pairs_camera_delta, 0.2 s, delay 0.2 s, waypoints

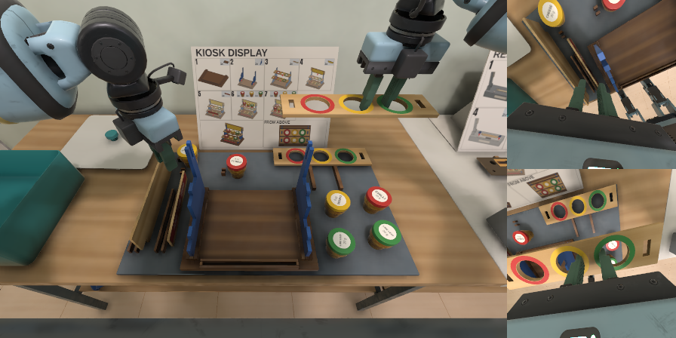R 237 -126 431, 0 64 77, 100 1 0, 27. L -172 -18 432, 0 64 77, 74 51 -43, 22. Base. Head 0 50. Camera 520, 0 -64 -77

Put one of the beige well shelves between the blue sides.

R: position x=-65 y=+43 z=-37 rotation rx=+0.0 ry=-0.3 rz=-0.3 grip=-27 | L: position x=-25 y=-11 z=+17 rotation rx=-0.1 ry=+11.2 rz=+13.7 | base forward=+0 left=+0 turn_left=+0.0 | head pan=+0.1 tilt=+0.0
